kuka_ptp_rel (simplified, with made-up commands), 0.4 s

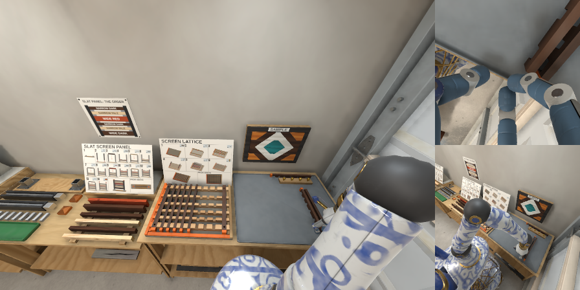R joints 43 23 -6 119 4 38 38, 322 -292 81, 0 0 -100, 0 -100 0, 14, tips 0 -29 147, 8 4 147, -7 4 147. Torso joints 508. Base. Camera 27 154 748, 80 3 -60, 4 -100 0

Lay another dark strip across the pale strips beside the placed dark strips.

PTP_REL {A1 5.49, A2 7.74, A3 -0.35, A4 -7.89, A5 1.49, A6 0.18, A7 -6.57}
GRIP(13.4)
